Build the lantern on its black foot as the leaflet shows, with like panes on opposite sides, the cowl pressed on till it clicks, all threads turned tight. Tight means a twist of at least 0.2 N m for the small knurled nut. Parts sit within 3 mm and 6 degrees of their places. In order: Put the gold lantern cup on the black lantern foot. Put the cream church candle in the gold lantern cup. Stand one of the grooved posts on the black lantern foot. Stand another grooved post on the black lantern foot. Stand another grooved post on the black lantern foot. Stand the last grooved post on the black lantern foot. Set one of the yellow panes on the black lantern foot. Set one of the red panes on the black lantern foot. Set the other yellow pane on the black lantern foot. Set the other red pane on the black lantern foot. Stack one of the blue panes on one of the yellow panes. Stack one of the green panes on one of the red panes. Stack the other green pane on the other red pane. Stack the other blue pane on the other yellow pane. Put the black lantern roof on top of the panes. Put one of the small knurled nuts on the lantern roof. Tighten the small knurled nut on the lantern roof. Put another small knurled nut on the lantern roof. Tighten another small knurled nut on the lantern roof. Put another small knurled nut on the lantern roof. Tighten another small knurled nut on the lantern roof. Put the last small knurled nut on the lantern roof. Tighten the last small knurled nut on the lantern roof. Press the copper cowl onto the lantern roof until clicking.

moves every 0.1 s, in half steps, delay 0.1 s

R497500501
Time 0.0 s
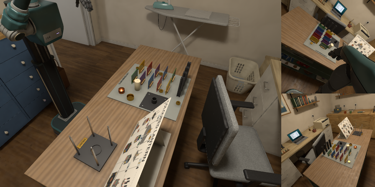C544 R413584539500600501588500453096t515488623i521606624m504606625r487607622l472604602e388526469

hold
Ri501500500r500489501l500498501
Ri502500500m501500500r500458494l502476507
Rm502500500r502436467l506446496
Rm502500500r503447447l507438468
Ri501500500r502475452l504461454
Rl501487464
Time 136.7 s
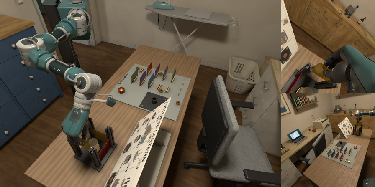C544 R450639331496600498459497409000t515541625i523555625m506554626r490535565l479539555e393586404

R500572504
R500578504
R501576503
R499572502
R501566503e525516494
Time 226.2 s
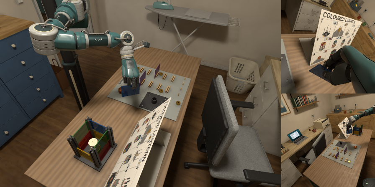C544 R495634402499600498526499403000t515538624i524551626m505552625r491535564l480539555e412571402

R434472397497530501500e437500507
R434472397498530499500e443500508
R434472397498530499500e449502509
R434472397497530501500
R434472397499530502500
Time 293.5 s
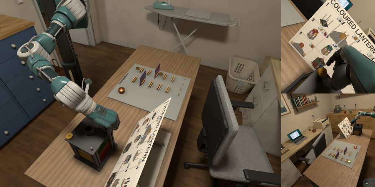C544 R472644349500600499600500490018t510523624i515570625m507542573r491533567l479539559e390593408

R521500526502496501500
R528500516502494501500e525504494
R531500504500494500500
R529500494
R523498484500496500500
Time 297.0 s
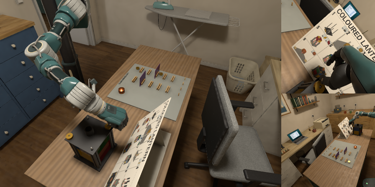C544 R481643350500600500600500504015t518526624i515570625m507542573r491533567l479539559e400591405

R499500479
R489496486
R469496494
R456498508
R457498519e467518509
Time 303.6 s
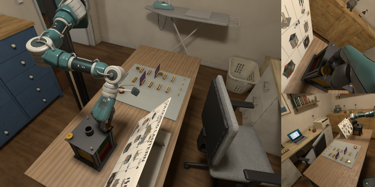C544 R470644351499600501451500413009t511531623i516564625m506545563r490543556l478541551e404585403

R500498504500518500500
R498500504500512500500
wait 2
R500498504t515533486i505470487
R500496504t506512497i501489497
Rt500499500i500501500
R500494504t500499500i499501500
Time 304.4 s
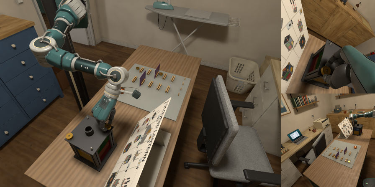C544 R470644351499600500442500418009t511530624i516564625m506545563r490543556l478541551e408585403

R500482504t501498500i499502500
R498468504t501498500
R497452505t501493500i500504500m500499502r500499501l500499501
R499442511500496500500t503488500i500511500m500499505r500499502l500499504
R504448533500478500500t503489500i500511500m500498507r500498506l500499503
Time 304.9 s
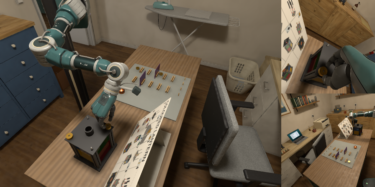C544 R471636352499600501442500419017t511525624i515569625m506545564r490542556l478541552e407584403

R509464560500460500500t503493501i500507500m500499507r500499504l501499506
R510490580500448500500i500502500m500500506r500498504e453522511
R512510590500440500500r500498503l501499504e449524513
R515522594500438500500t501500500m500500503r500499503e451520514
R517522595501438498500e456514514
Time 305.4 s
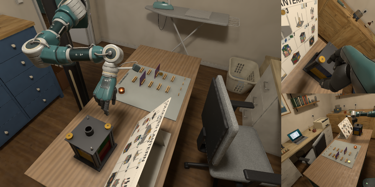C544 R473631367499600500475500403030t514516625i515578625m506543573r490540562l478539558e397588405

R519522595501438498500m500500501r500500502l500500501e458510513
R517522595501436498500r500500502e460506514
R517524595502436501500e465504512
R517524595502436501500r500501501e471502510
R517522595501438498500e473500509
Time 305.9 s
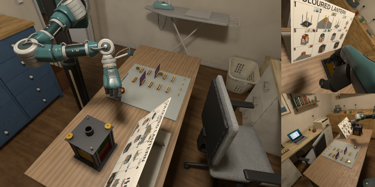C544 R478637392499600500533500406030t515516624i515578625m506543574r490539566l478539560e387590409

R517522595501438498500e479498508
R517522595501436498500e487492505
R517524595500436500500e496490500
R517524595502438501500e504488495
R519524595503438499500e512486493
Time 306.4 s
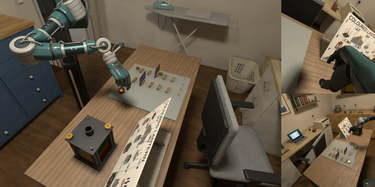C544 R483643417500600499580500439030t515516624i515578625m506543574r490540566l478539560e383589410

R519524595501436498500e523482489
R517524595500436500500e534482485
R517524595500436500500
R519524594501438498500e564464477
R519524594502438501500e583454475
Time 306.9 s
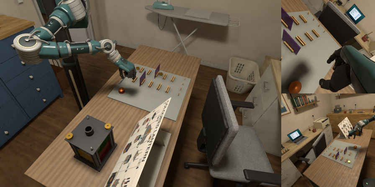C544 R487650442500600499600500494030t515516624i515578625m506543574r490540566l478539560e391584406

R519524595502436501500e599450479
R519524595500436500500
R516526596500438500500
R517524595500438500500
R514522595500436500500
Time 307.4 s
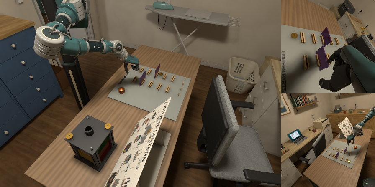C544 R492656466501600499587500549030t515516624i515578625m506543574r490540566l478539560e417575402

R514522595500438500500
R515522594500438500500
R515522594500438500500
R512522595501436498500
R512522595501436498500
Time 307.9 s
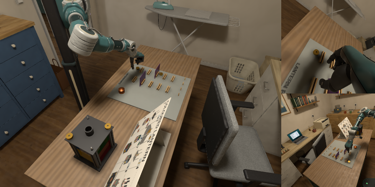C544 R497662491501600499545501589030t515516624i515578625m506543574r490540566l478539560e449575409

R510526589500440500500
R507542572500452500500
R504556551500466500500
R501552525
R498536508501494498500
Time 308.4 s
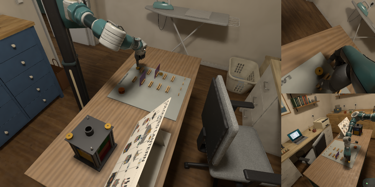C544 R501672512501600499499501600030t515516624i515578625m506543574r490540566l478539560e473580426

R497516501
R496504503
hold
hold
hold
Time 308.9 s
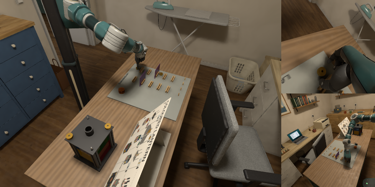C544 R501677512502600499496501600030t515516624i515578625m506543574r490540566l478539560e474583428

hold
R496498500
R494498499
hold
hold
hold
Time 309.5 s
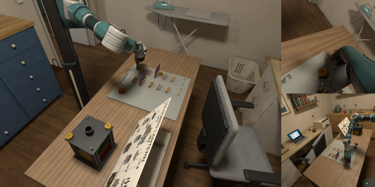C544 R501677512502600499497501600030t515516624i515578625m506543574r490540566l478539560e474583428

R498510504t500505500i499495500
R496522505501502503500
R496528505t500505500i500495500
R496524503500500500500t500504500i500494500
R497514501t500504500i500494500
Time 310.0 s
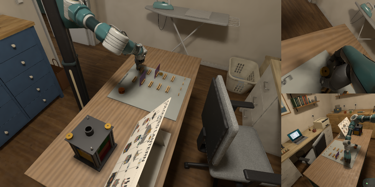C544 R501682512500600499497501600023t515521625i515573626m506543574r490540566l478539560e475586429

Rt500504500i500494500
Rt500505500i500494500
Rt500505500i500494500
Rt500505500i500494500
Rt500501500i500498500
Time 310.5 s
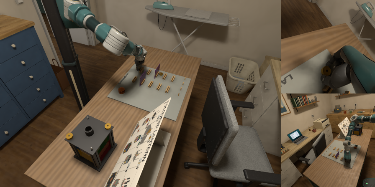C544 R501683512501600499497501600013t515526625i515566626m506543574r490540566l478539560e475587429

Rt500506499i501493498m500500499r500500499l501500499
Rt501512497i502487496m500500497r500500497l501500497
Rt501516495i503483494
Rt501517495m500500497r500500497
Rt501518495i502483495m500500497r500500497l501500497
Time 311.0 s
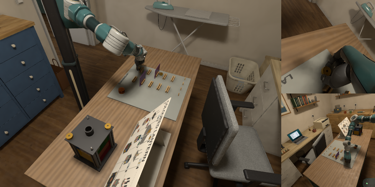C544 R501683512501600499497501600011t515528624i515563625m506544572r490540563l479539557e475587429

Rt501515496i502486496m500500497
Rt501512497i501489497m500500497r500498500
Ri502488497
hold
Rr500498501
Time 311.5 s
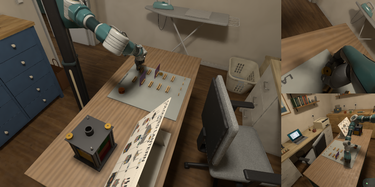C544 R501683512501600499497501600011t515528624i515563626m506544568r490538562l479539555e475587429

Ri502488496
Rr500498501
hold
hold
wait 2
R496486503
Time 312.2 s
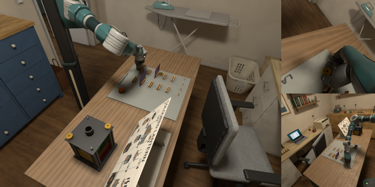C544 R501683512501600499497501600011t515528624i516563626m506544568r491536563l480539554e475587429

R496470498
R491450482500506500500e480466473
R483436461500512500500
R472442429498518499500
R461458401498524499500
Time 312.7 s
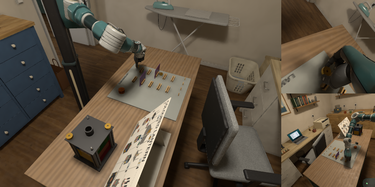C544 R499674508501600500501500600011t515528624i516563626m506544568r491536563l480539554e470581424

R457466391500530500500
R456468388500530500500
R458470389498530499500
R458470389498530499500
R458470389500530500500e345492481
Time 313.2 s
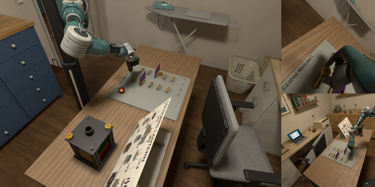C544 R487663476502600499530500595011t515528624i516563626m506544568r491536563l480539554e427574403

R458468389500530500500e348496494
R458468389500530500500e354500508
R456470388497530501500e369500519
R458470389497530501500e379500526
R459468387500530500500
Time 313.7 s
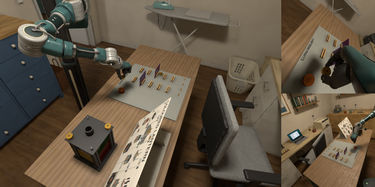C544 R477656448502600499553500585011t515528624i516563626m506544568r491536563l480539554e396573404

R460470385500530500500
R461470388500530500500
R461470388500530500500
R461468386498530499500
R461468388497530501500e465506521
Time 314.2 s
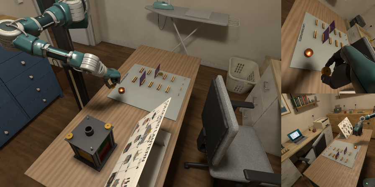C544 R465648418502600499574499567011t515528624i516563626m506544568r491536563l480539554e372573412

R461470388499530502500
R461470388500530500500
R461468388500530500500
R461468388500530500500
R462472391500530500500
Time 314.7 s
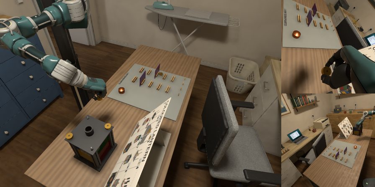C544 R454639387503600499590498543011t515528624i516563626m506544568r491536563l480539554e365574417

R465482401498526499500
R474494421497522501500
R486512456499512502500
R498522486
R502516501
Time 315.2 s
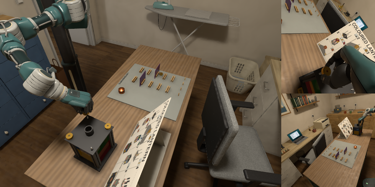C544 R445637363503600499597498524011t515528624i516563626m506544568r491536563l480539554e368575415

hold
hold
hold
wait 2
R505500504
R507500503
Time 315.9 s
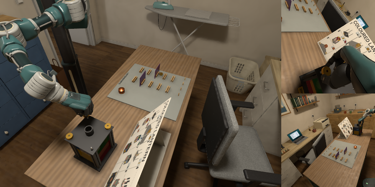C544 R445639363502600498597498524011t515528624i516563626m506544568r491536563l480539554e368576415

hold
hold
hold
R499500506496502498500
R501502507496504500500
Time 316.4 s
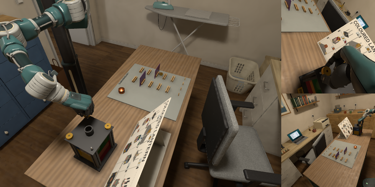C544 R446639363502600498597498524011t515528624i516563626m506544568r491536563l480539554e369576415

R499506506
R500510504497502501500
R501512503
R503510504
R503510504
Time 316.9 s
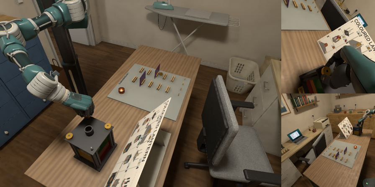C544 R445641363502600496598499521011t515528624i516563626m506544568r491536563l480539554e367576416

R501508503
R501504503
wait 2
Rt501506499i501494499r500499501
Rt500501500i500500501r500500501
R501498503t500499500i500501500r500501500
Rt500498500i500501500r500501499
Rt500498500i500502499
Rt500497500i500502500
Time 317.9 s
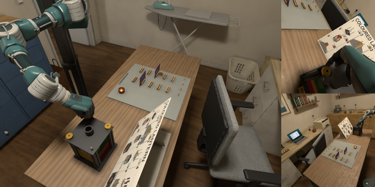C544 R445643363502600496598499522014t515525625i516565626m506544568r491536563l480539554e367577416

Rt500496500i499506499m500500502r500501501l500500502
R503500504t500498500i499504500m500499503r500503502
Rm500499504
Rm500499503r499503502l500500502
Rm500500502r500497499l499500503
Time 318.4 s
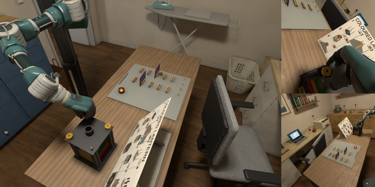C544 R445643363502600496598499522019t515522625i515571626m506543571r491539565l480539556e367577416

Rm500501501r500497499
Rr500497499
Rr500498500
Rr500498501
hold
Rr500499502
Rr500499502
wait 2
R505500503502500501500
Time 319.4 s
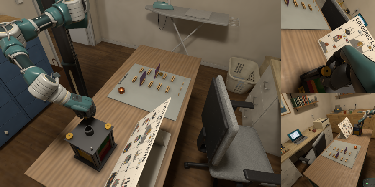C544 R446643363502600496598499522019t515523625i515571626m507543572r491533567l478539559e367577416

R510500503504502502500
R513502502505502503500
R512502503505500504500
R511500514t500502500
R510500525500496500500
